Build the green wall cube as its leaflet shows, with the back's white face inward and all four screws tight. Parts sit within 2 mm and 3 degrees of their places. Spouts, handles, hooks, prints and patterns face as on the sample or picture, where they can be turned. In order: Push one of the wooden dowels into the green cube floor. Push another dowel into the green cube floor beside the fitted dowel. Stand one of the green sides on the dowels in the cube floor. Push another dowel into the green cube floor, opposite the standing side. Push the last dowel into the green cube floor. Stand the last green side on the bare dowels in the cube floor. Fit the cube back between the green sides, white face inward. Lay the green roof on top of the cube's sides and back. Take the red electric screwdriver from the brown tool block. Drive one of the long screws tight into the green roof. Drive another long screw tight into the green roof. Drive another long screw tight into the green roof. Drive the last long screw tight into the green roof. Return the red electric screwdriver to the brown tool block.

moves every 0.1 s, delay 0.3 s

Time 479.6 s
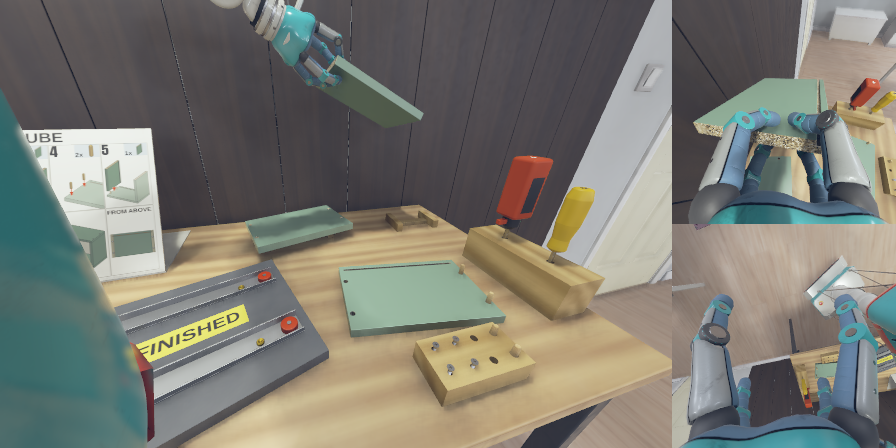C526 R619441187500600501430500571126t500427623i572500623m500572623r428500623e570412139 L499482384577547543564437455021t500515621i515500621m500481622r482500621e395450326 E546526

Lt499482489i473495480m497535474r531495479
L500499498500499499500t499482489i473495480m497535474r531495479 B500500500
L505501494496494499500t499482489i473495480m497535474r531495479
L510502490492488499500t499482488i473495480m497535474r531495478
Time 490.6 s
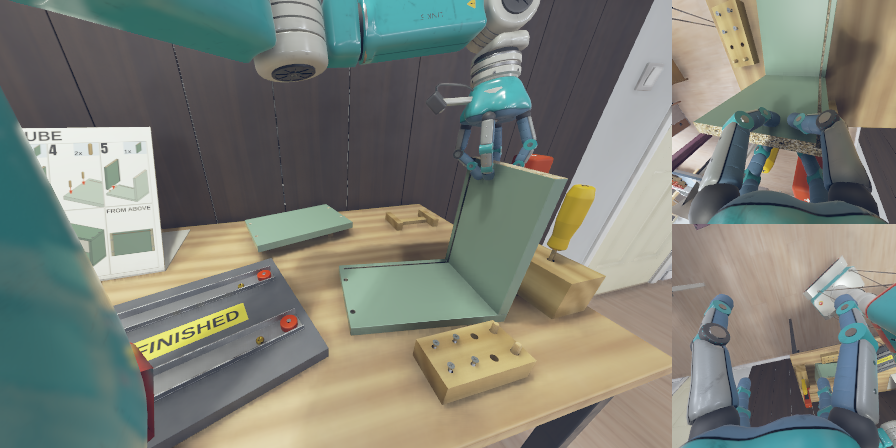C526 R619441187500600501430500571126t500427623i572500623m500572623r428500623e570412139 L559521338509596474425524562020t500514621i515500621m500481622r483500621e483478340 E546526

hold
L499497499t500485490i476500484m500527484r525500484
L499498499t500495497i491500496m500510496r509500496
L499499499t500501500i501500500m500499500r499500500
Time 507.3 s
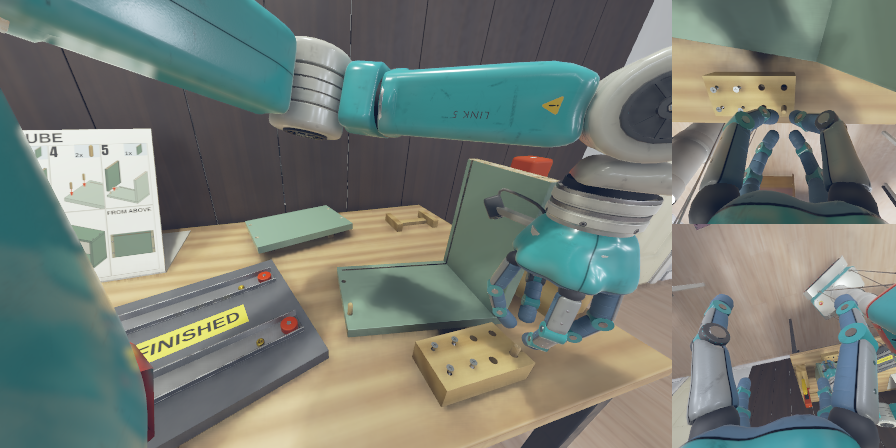C526 R619441187500600501430500571126t500427623i572500623m500572623r428500623e570412139 L553554295500600500551500586021t500517623i517500624m500483623r483500623e491496331 E546526

L499510500
L499505500
hold
hold
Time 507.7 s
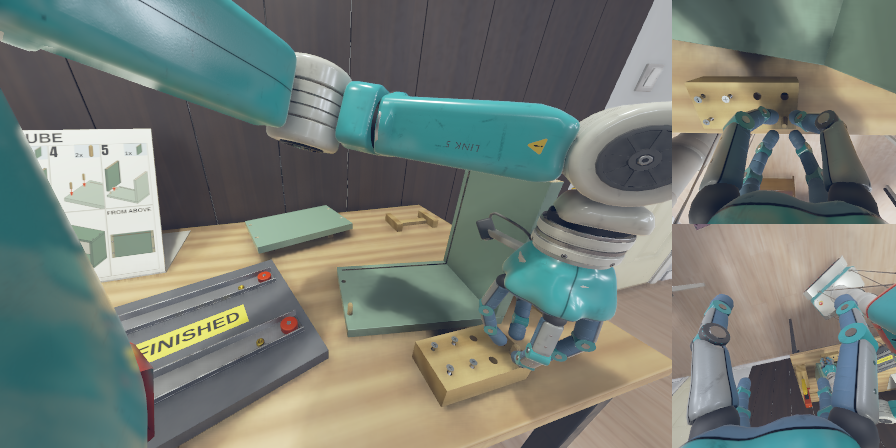C526 R619441187500600501430500571126t500427623i572500623m500572623r428500623e570412139 L553561295499600500550500586021t500517623i517500624m500483623r483500623e490500330 E546526

hold
hold
Lt500495500i494500500m500505500r505500500
hold
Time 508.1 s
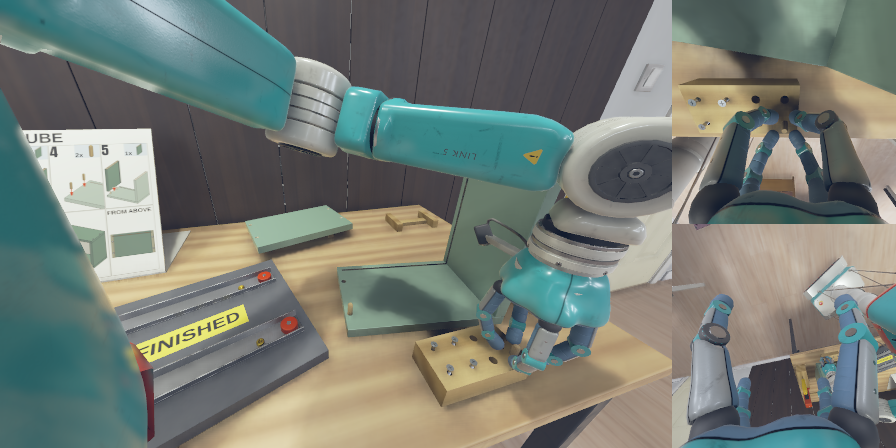C526 R619441187500600501430500571126t500427623i572500623m500572623r428500623e570412139 L553563295500600500551500586021t500517623i517500624m500483623r483500623e490501330 E546526

Lt500495500i494500500m500505500r505500500
Lt500495500i494500500m500505500r506500500
Lt500495500i494500500m500505500r505500500
Lt500495500i494500500m500506500r506500500
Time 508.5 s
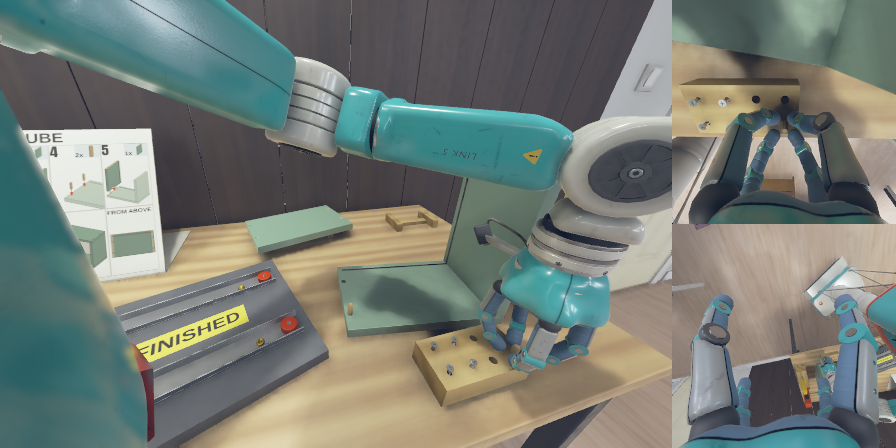C526 R619441187500600501430500571126t500427623i572500623m500572623r428500623e570412139 L553563295500600500550500586015t500514623i514500624m500486623r485500623e490501330 E546526

Lt500497500i498500499m500506500
Lt500495497i492500495m500507496r507500496
Lt500490494i485500491m500514491r514500491
Lt500487491i480500487m500519487r519500487
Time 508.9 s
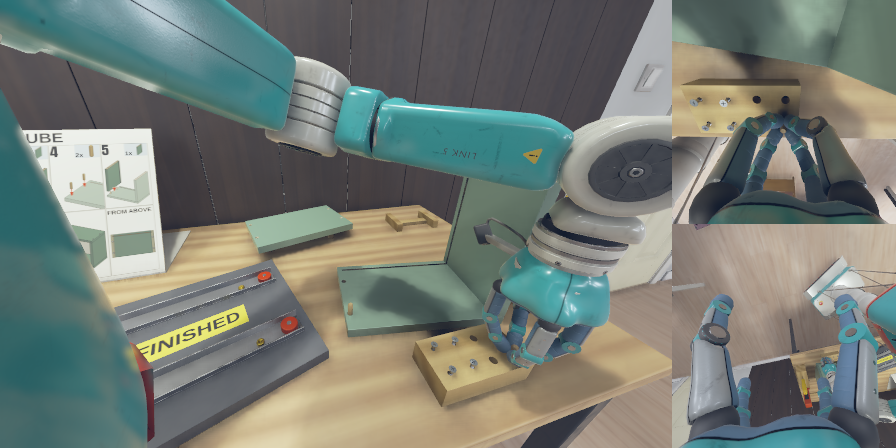C526 R619441187500600501430500571126t500427623i572500623m500572623r428500623e570412139 L553563295499600500550500586006t500509624i509500625m500490624r490500624e490500330 E546526

L500497500i481500488m500518488r518500488
L500491500
L500486499i482500489
L500485499
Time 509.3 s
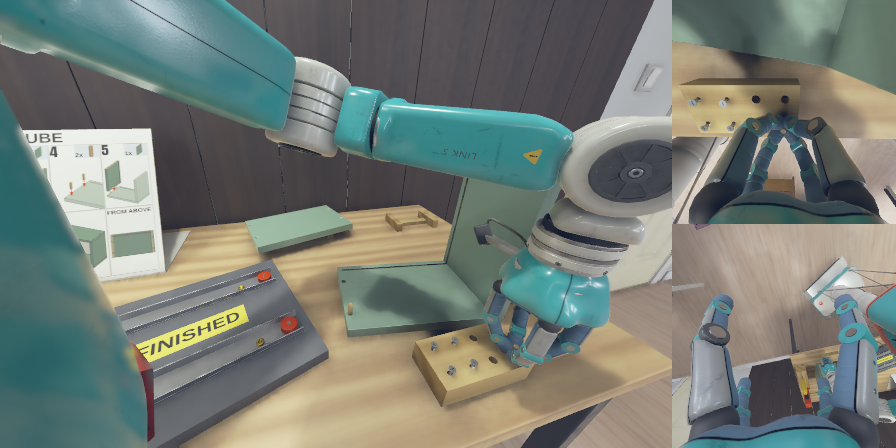C526 R619441187500600501430500571126t500427623i572500623m500572623r428500623e570412139 L553563295499600500551500586003t500507623i508500623m500492623r492500623e490501330 E546526

L500482500
L500477500
L500479500
L499489499
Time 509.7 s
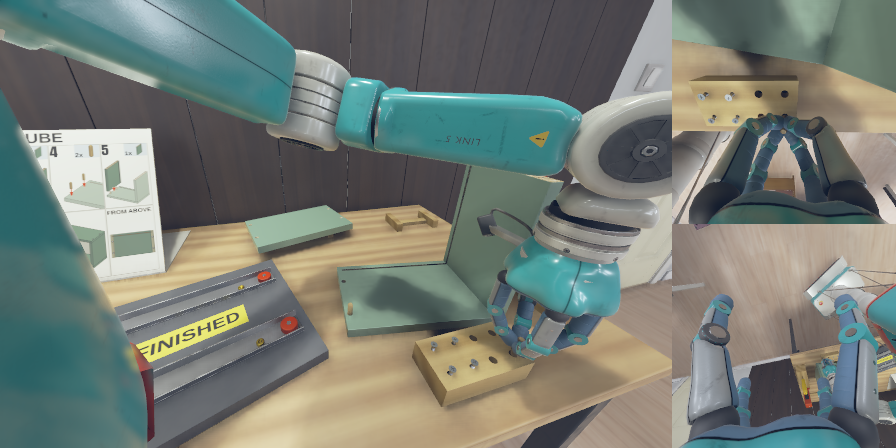C526 R619441187500600501430500571126t500427623i572500623m500572623r428500623e570412139 L553558295500600500551500586002t500507623i507500623m500492623r492500623e490498331 E546526

hold
hold
L500499500
L491496507500497500500
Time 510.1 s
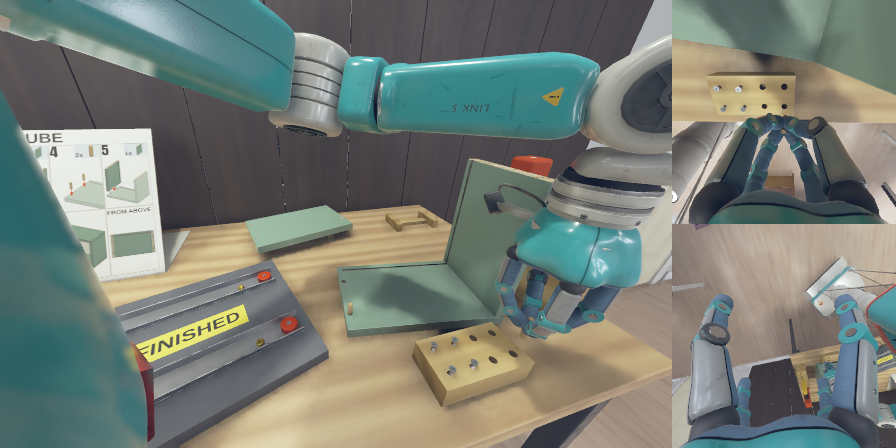C526 R619441187500600501430500571126t500427623i572500623m500572623r428500623e570412139 L553551295500600500551500586002t500507623i507500623m500492623r492500623e490495332 E546526

L475492519500491500500
L462491528500486500500
L458492531500485500500
L459495530500485500500
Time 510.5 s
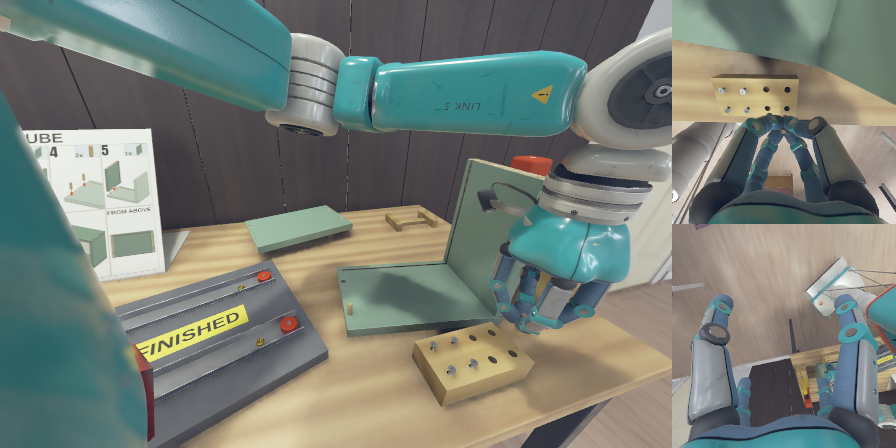C526 R619442187500600501430500571126t500427623i572500623m500572623r428500623e570412139 L550551297500600500548500588002t500507623i507500623m500492623r492500623e489495333 E546526

L459498530500485500500
L459502531500485500500
L459505531500485500500
L460508530500485500500
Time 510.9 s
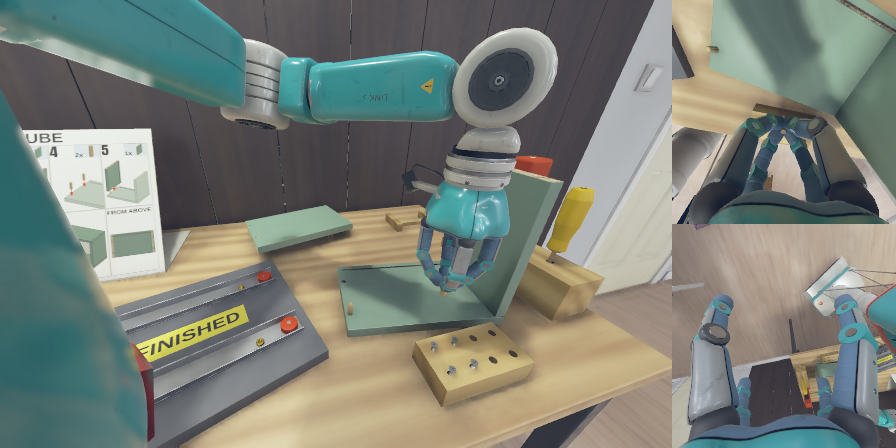C526 R619441187500600501430500571126t500427623i572500623m500572623r428500623e570412139 L533548310500600500527500596002t500507623i507500623m500492623r492500623e471493343 E546526

L461511530500486501500
L463513528500487501500
L467513525501488500500
L477510517501491500500
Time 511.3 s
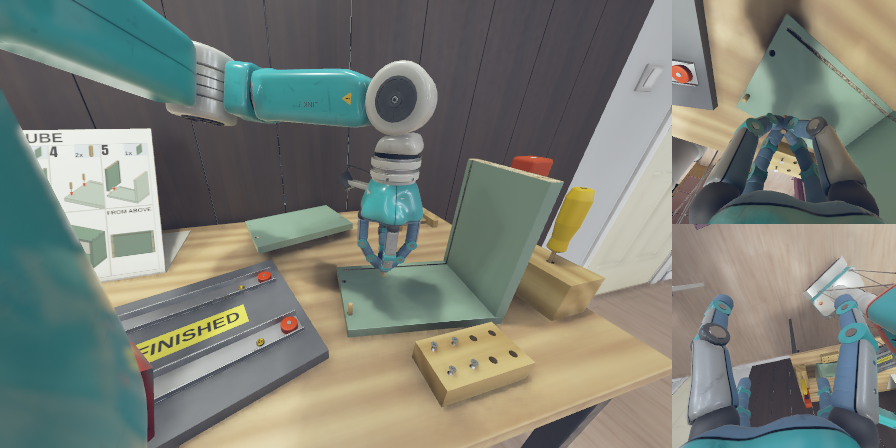C526 R619441187500600501430500571126t500427623i572500623m500572623r428500623e570412139 L515552324500600500505500600002t500507623i507500623m500492623r492500623e450492348 E546526

L489504507500496500500
hold
hold
hold
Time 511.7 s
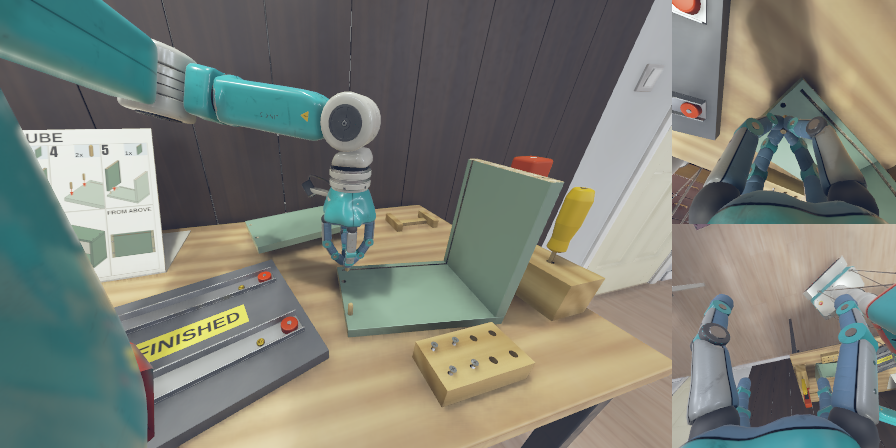C526 R619441187500600501430500571126t500427623i572500623m500572623r428500623e570412139 L504557333500600500489500599002t500507623i507500623m500492623r492500623e434491348 E546526

hold
L499505500
L498512500
L497512499
L498508499
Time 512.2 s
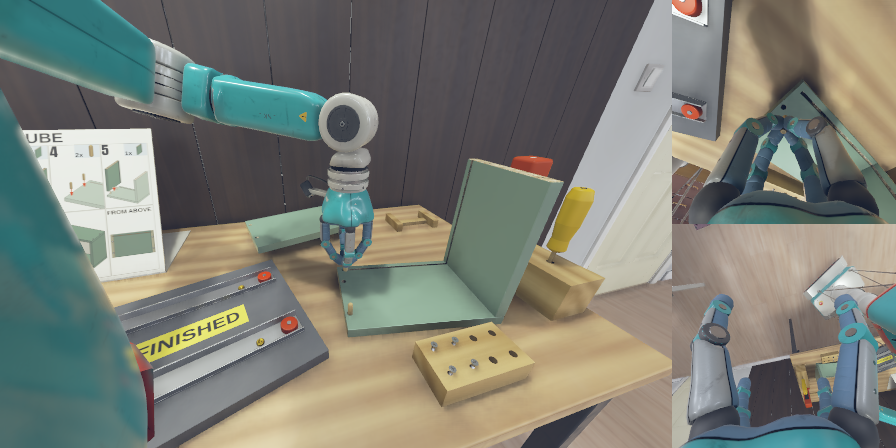C526 R619441187500600501430500571126t500427623i572500623m500572623r428500623e570412139 L503557333500600500490500599002t500507623i507500623m500492623r492500623e434491348 E546526

L499506500e501501500
L500506500e502501500
L500505500
L499505499
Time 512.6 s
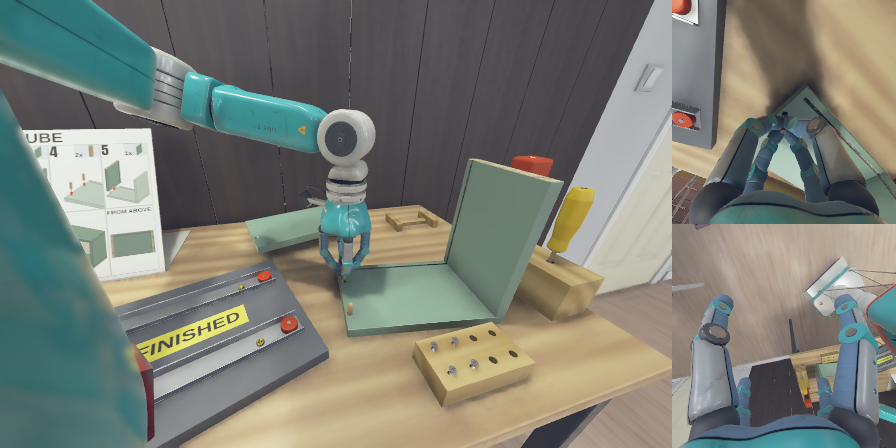C526 R619441187500600501430500571126t500427623i572500623m500572623r428500623e570412139 L503561333500600500490500599002t500507623i507500623m500492623r492500623e433493347 E546526

L499503499
Li483501489
hold
hold
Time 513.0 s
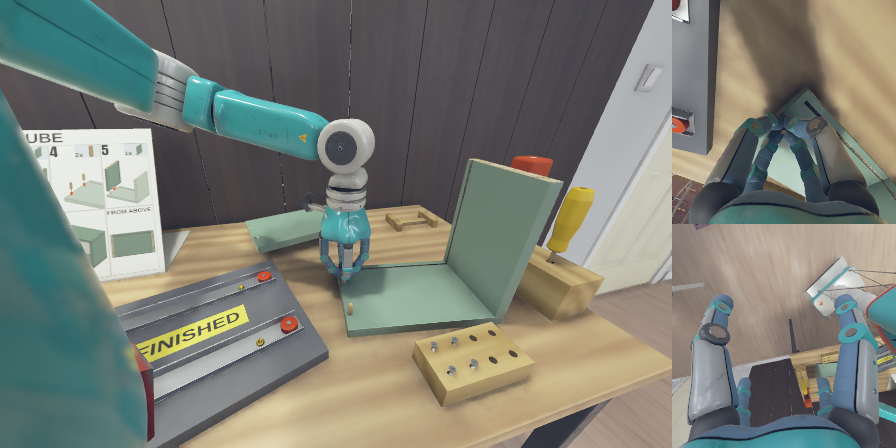C526 R619441187500600501430500571126t500427623i572500623m500572623r428500623e570412139 L503564333500600500490500599002t500507623i507500623m500492623r492500623e434494347 E546526

Lt500494497i491500496m500509495r509500495
L499500499t500500501i500500501m500501500r501500500
L499499499t500501500i501500500m500499500r499500500
L499497499t500502499i502500499m500497500r498500500
L499493499t500503499i503500499m500496499r497500499
L500488500t500503499r497500499
L500485500t500502500i503500500m500498500
L500485500i503500500
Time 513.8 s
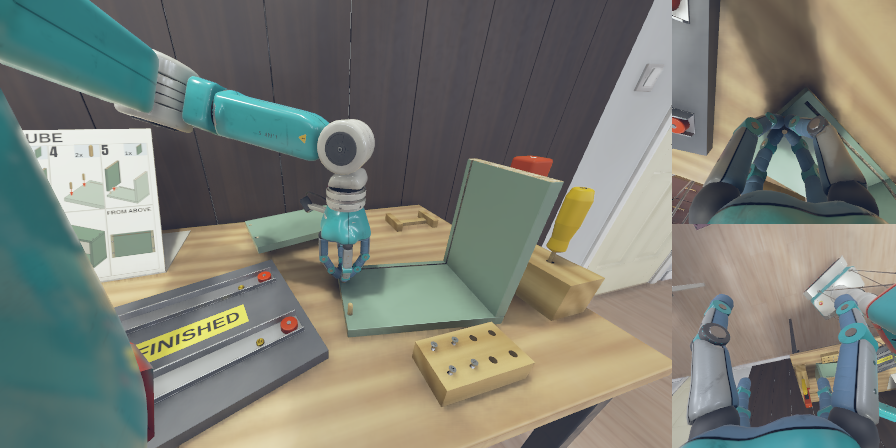C526 R619441187500600501430500571126t500427623i572500623m500572623r428500623e570412139 L503564333500600500490500599007t500510623i509500624m500490623r489500624e434494347 E546526

L500490500t500501500
Lm500499500
hold
hold
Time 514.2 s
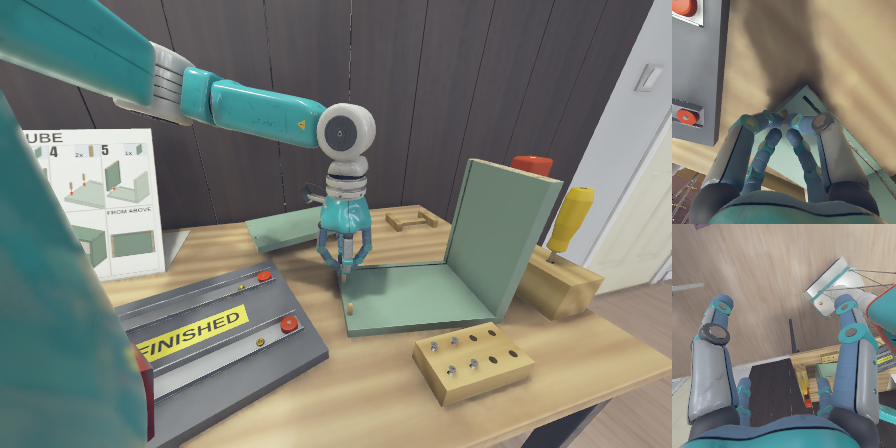C526 R619441187500600501430500571126t500427623i572500623m500572623r428500623e570412139 L503559333500600500490500599012t500513623i512500623m500487623r487500623e433491348 E546526

L500501500t500497500i496500500m500503500r503500500
L500502500t500496500m500504500r504500500
L499502499i495500500
L499502499t500496500i495500500m500504500r504500500
L500502500t500496500i495500500m500504500r504500500
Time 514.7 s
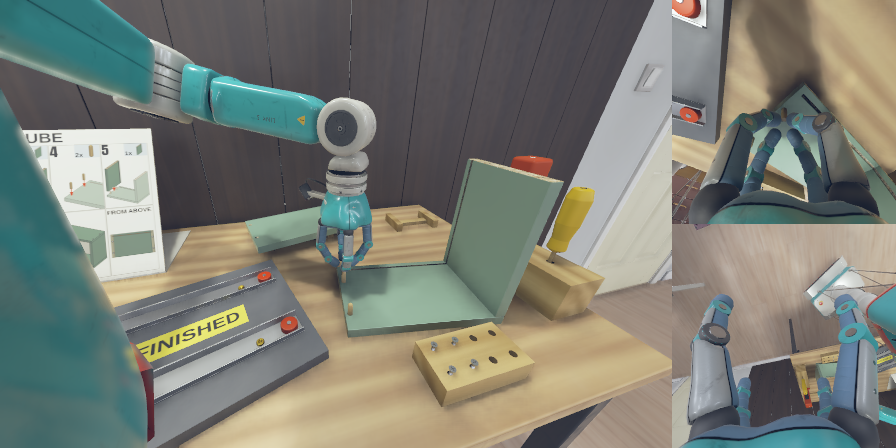C526 R619441187500600501430500571126t500427623i572500623m500572623r428500623e570412139 L503558333500600500490500599013t500513623i513500623m500487623r487500623e433491348 E546526

L500502500t500496500i495500499m500504500r504500500
L500503500t500495500i494500499m500505500r505500500
L499504500i495500499m500506500r506500500
L499505500t500496498i493500497m500506497r506500497
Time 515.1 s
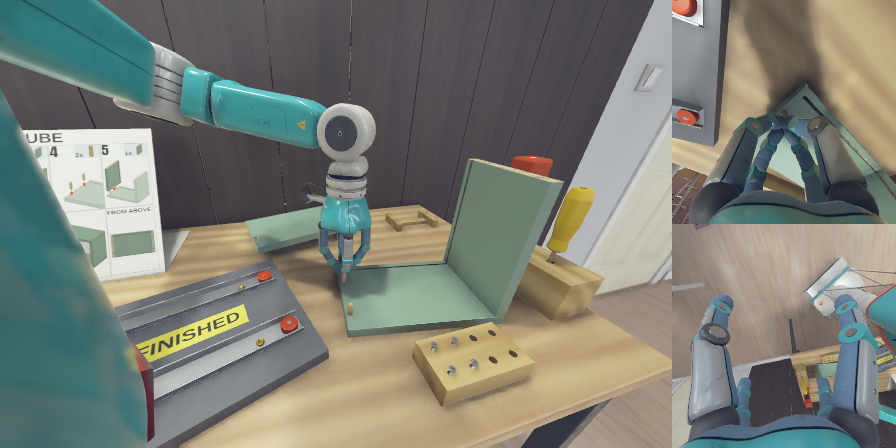C526 R619441187500600501430500571126t500427623i572500623m500572623r428500623e570412139 L503560333500600500490500599005t500509623i509500624m500491623r490500623e433492348 E546526

L499505500t500492496i487500493m500511494r510500494
L499507500t500493496i489500494r510500494
L499508500m500509495r509500495
L499509500
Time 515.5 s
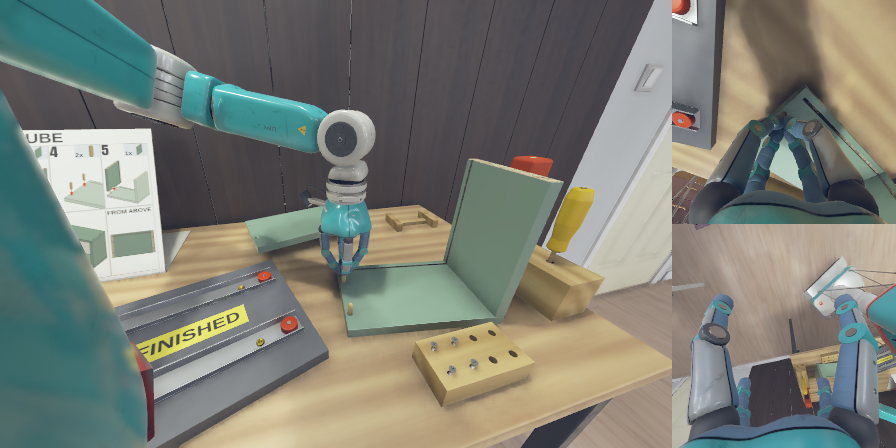C526 R619441187500600501430500571126t500427623i572500623m500572623r428500623e570412139 L503561333500600500490500599000t500506624i507500625m500493625r493500625e433493347 E546526

L499510500
L499511500
L499512500i489500494m500509495
hold
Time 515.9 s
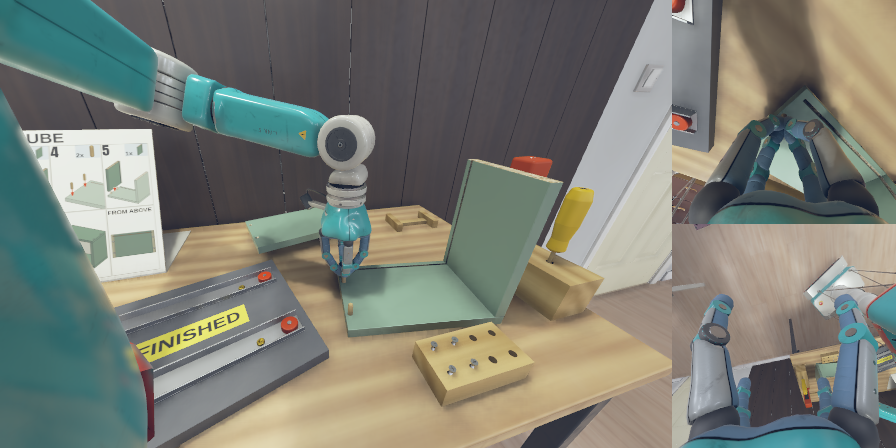C526 R619441187500600501430500571126t500427623i572500623m500572623r428500623e570412139 L503563333500600500490500599000t500506624i506500624m500494623r494500623e434493347 E546526

L498511499
hold
hold
L498500499t500496498i493500497m500506497r505500498
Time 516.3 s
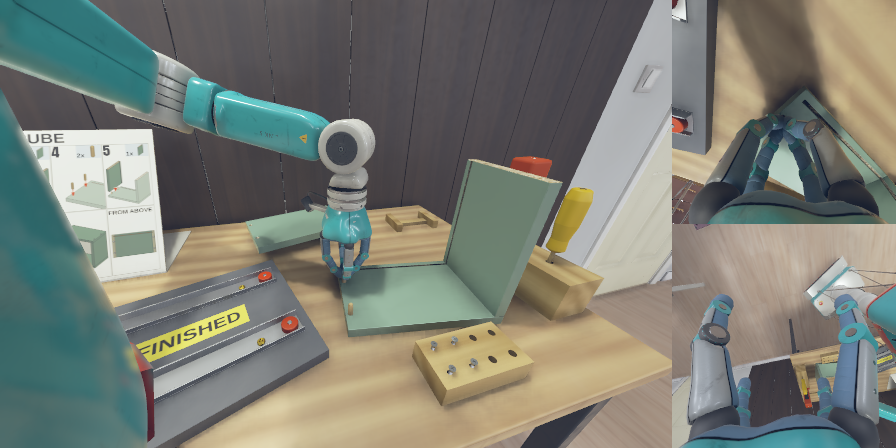C526 R619442187500600501430500571126t500427623i572500623m500572623r428500623e570412139 L503564334501600500490500599000t500506624i508500625m500492624r494500623e434494347 E546526

L498490499t500500501i500500501m500501500r501500500
L499481499t500502500i502500500m500498500r498500500
L500474499t500506500i506500500m500494500r495500500
L500469500t500513499i513500499m500487500r487500500
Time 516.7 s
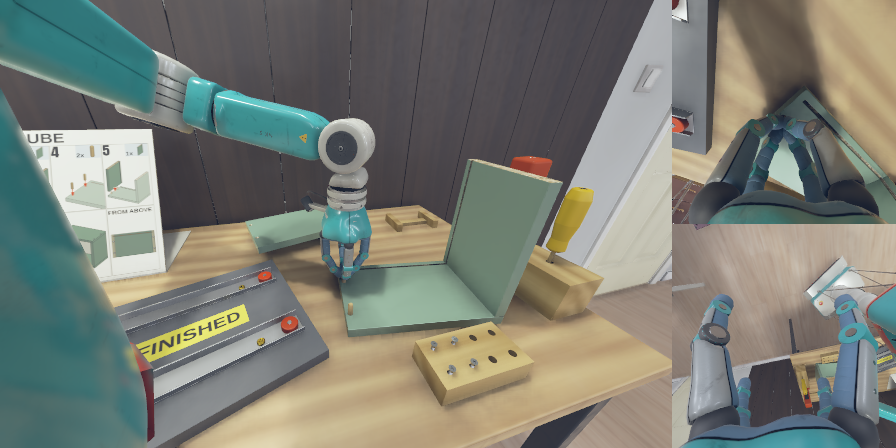C526 R619442187500600501430500571126t500427623i572500623m500572623r428500623e570412139 L503563333500600500490500599000t500506624i507500624m500493624r494500623e434494347 E546526

L499469500t500519499i519500499m500480500r480500500
L499479500t500519499i519500499m500481500r480500500
hold
hold
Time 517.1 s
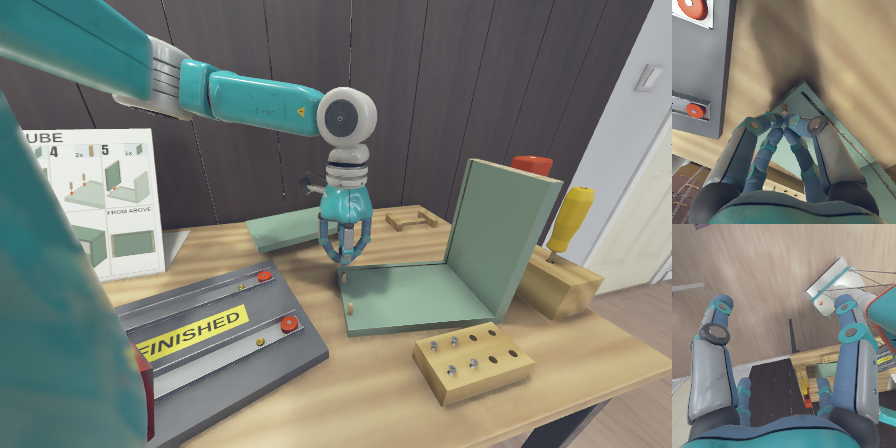C526 R619441187500600501430500571126t500427623i572500623m500572623r428500623e570412139 L503554333500600500490500599011t500512624i512500624m500488623r489500623e433489348 E546526

hold
L505499483t500500501i501500500m500499500r499500500
L509499465t500499500e520507501
L511499457e525508501
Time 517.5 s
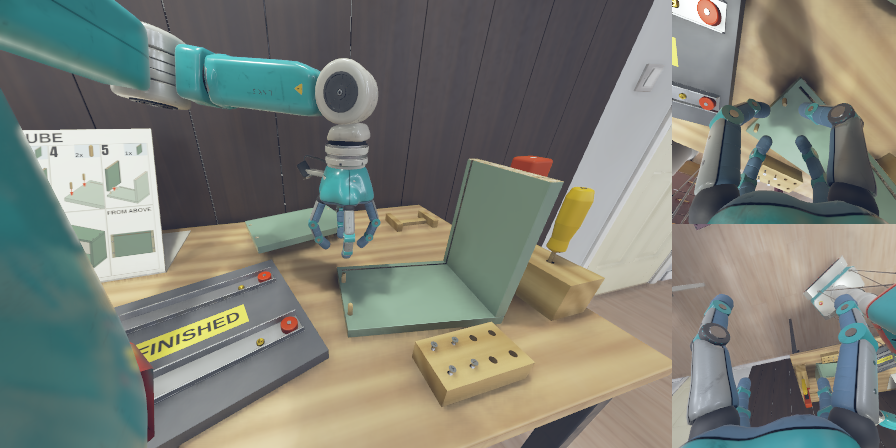C526 R619441187500600501430500571126t500427623i572500623m500572623r428500623e570412139 L503549333500600500490500599047t500531623i530500623m500470623r471500623e432486348 E546526

L510499458
L510499459
L509499462
L506498476
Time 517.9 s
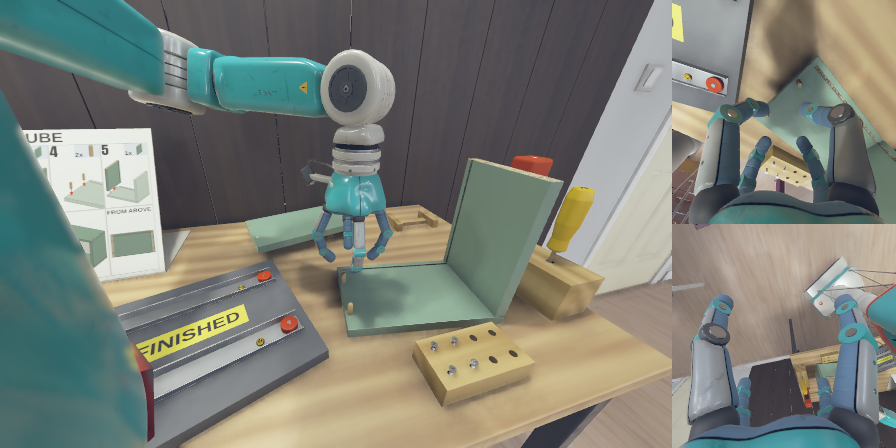C526 R619441187500600501430500571126t500427623i572500623m500572623r428500623e570412139 L506549321500600500490500599048t500530623i531500623m500469623r470500623e439489349 E546526

L502499491
hold
hold
B500500499
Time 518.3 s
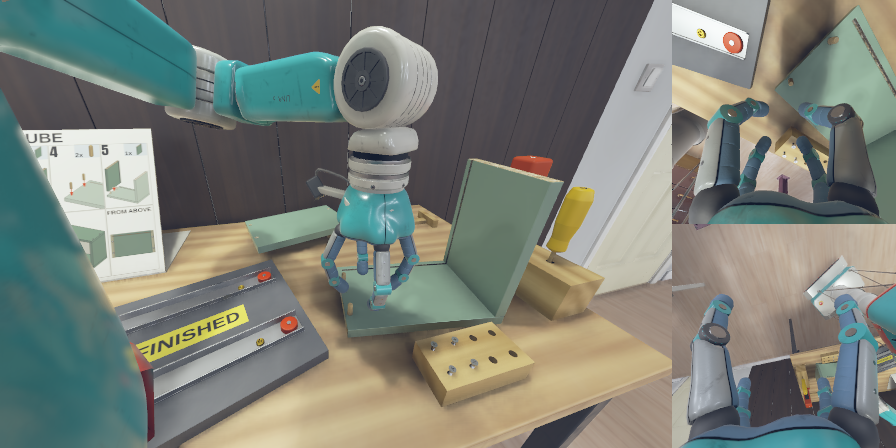C526 R619441187500600501430500571126t500427623i572500623m500572623r428500623e570412139 L510548307500600500490500599047t500530623i531500623m500469623r470500623e450493348 E546526

B500500492
B500500479
R499499498 B500500463
L500498498 B500499449
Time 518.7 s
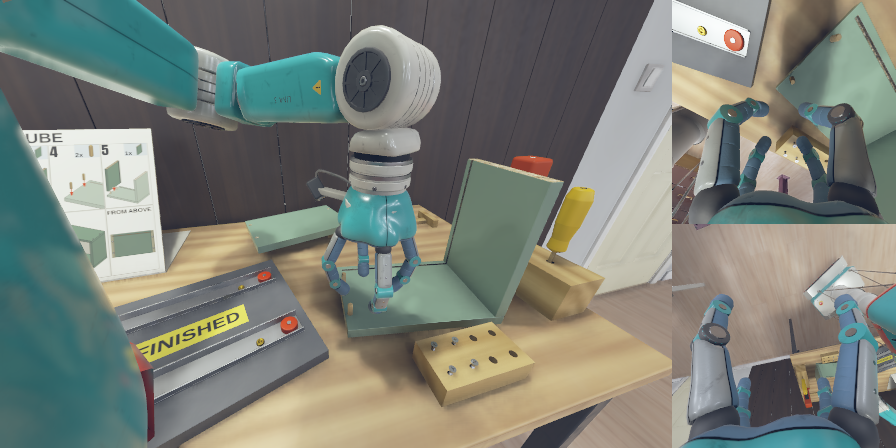C526 R619441187500600501430500571126t500427623i572500623m500572623r428500623e570412139 L510549306500600500490500599047t500530623i531500623m500469623r470500623e450494348 E546526

R500499498 B500497439
B500496430
L501499500 B500495426
B500493427
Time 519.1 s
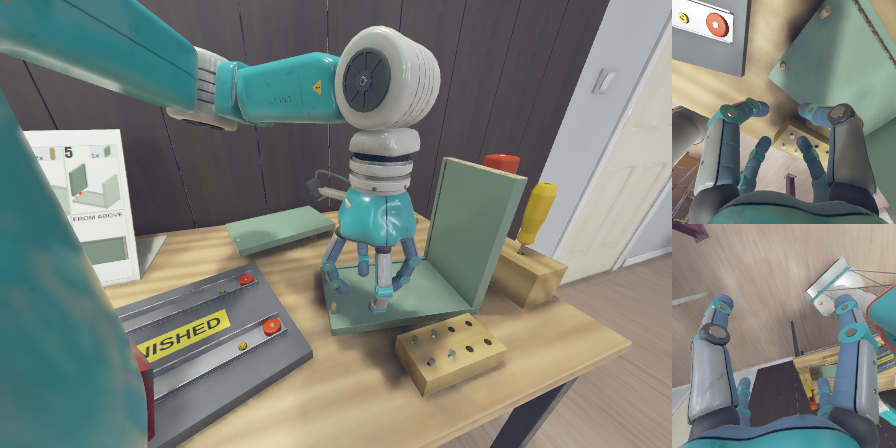C526 R619441186500600501430500571126t500427623i572500623m500572623r428500623e570412139 L510549306500600500490500599047t500530623i531500623m500469623r470500623e450494348 E546526

B501491431
B500489437
B499488449
B498486463
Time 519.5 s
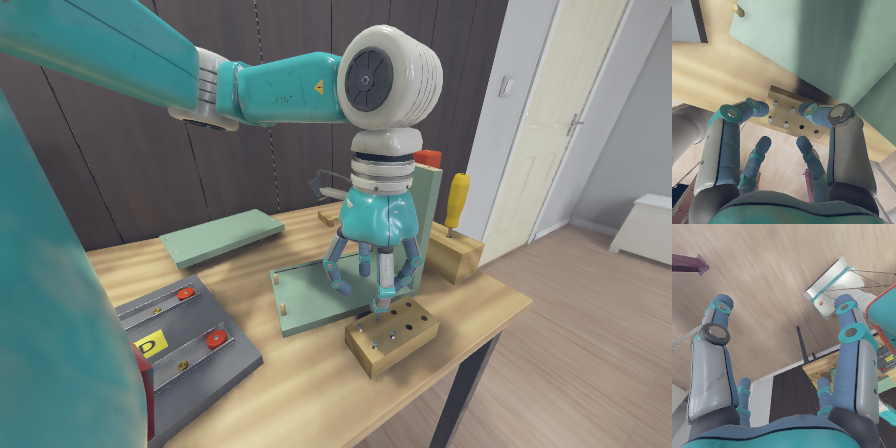C526 R619441186500600501430500571126t500427623i572500623m500572623r428500623e570412139 L510549306500600500490500599047t500530623i531500623m500469623r470500623e451494348 E546526

L499499500 B498484476
B497483489
R499499501 L498499500 B494483496
L498498499 B489483498
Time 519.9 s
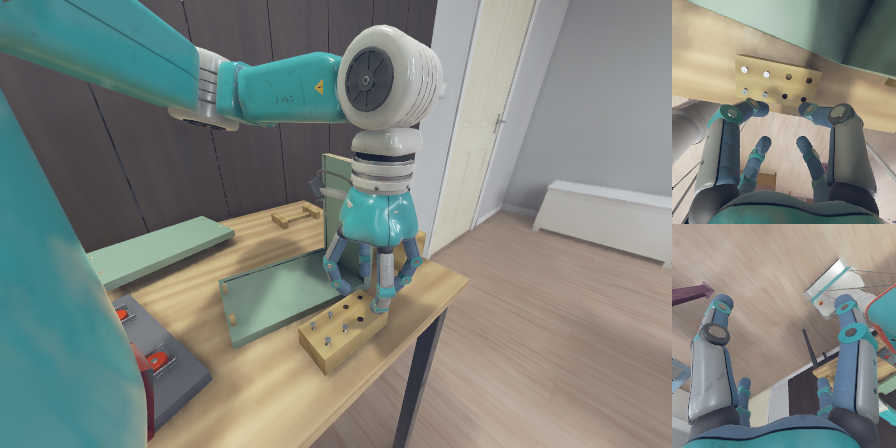C526 R619441186500600501430500571126t500427623i572500623m500572623r428500623e570412139 L510549306500600500490500599047t500530623i531500623m500469623r470500623e451494348 E546526

R498498498 B482483493
B476485485
R498498498 L498498499 B470486480
B464487478
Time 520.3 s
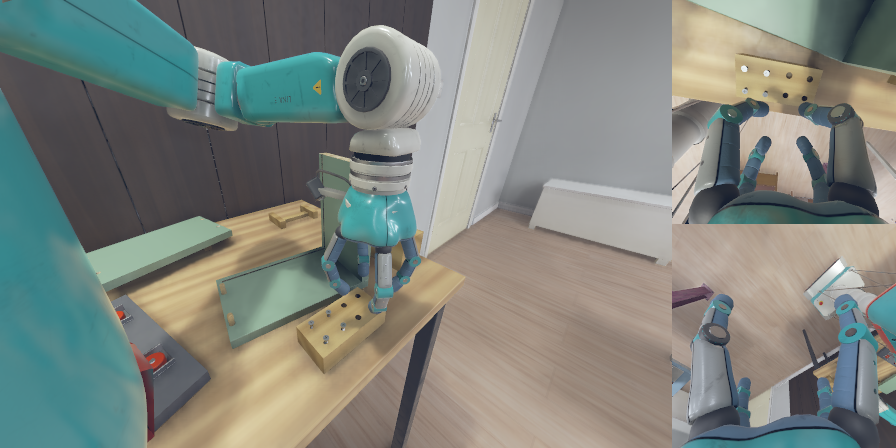C526 R619442187500600501430500571126t500427623i572500623m500572623r428500623e569412139 L510549306500600500490500599047t500530623i531500623m500469623r470500623e450494347 E546526

R498499498 L499499499 B459488477
B454488477
B448489477
B443490477
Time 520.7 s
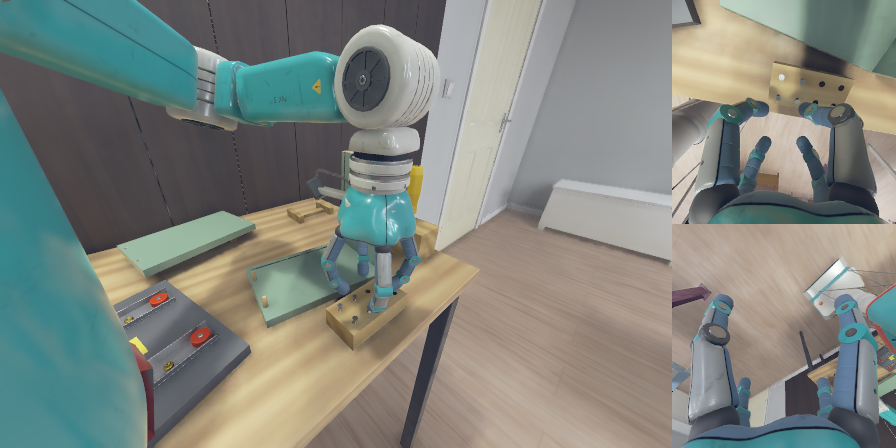C526 R619441187500600500430500571126t500427623i572500623m500572623r428500623e570412139 L510549306500600500490500599047t500530623i531500623m500469623r470500623e450494347 E546526

B439492477
B435493477
B432494477
B429495477
